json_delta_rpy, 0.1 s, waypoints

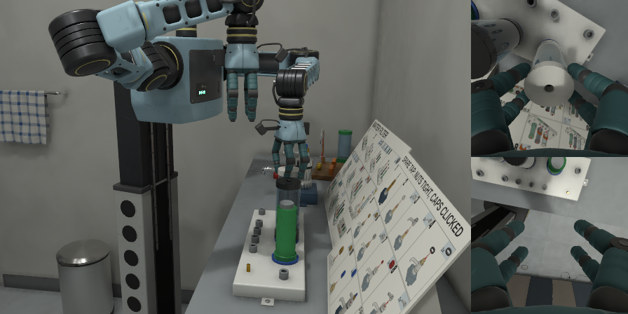R 352 -303 350, -1 0 -100, 45 -89 0, 56, tips 19 -36 131, 19 36 131, -19 36 131, -19 -36 131. L 397 -94 176, 0 0 -100, -64 77 0, 40, tips 19 28 130, 19 -29 131, -19 -30 131, -19 29 131. Base. Camera 676 -1070 464, -39 89 -24, 92 40 0

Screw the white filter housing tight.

{"right": {"position": {"x": -0.2, "y": -0.4, "z": 0.0}, "rotation": {"roll": 0.0, "pitch": 0.0, "yaw": 0.1}, "grip": 0.51, "thumb": {"thumb_x": 0.0, "thumb_y": -0.2, "thumb_z": 0.0}, "index": {"index_x": 0.0, "index_y": 0.7, "index_z": 0.0}, "middle": {"middle_x": 0.0, "middle_y": 1.3, "middle_z": 0.1}, "ring": {"ring_x": 0.0, "ring_y": -0.6, "ring_z": 0.0}}, "left": {"position": {"x": -0.4, "y": 0.1, "z": -0.4}, "rotation": {"roll": 0.1, "pitch": 0.0, "yaw": 0.0}, "grip": 0.24, "thumb": {"thumb_x": 0.0, "thumb_y": -1.1, "thumb_z": 0.0}, "index": {"index_x": 0.0, "index_y": -0.8, "index_z": 0.0}, "middle": {"middle_x": 0.0, "middle_y": 1.2, "middle_z": 0.0}, "ring": {"ring_x": 0.0, "ring_y": 0.9, "ring_z": 0.0}}, "base": {"forward": 0.0, "left": -0.3, "turn_left": 0.0}}
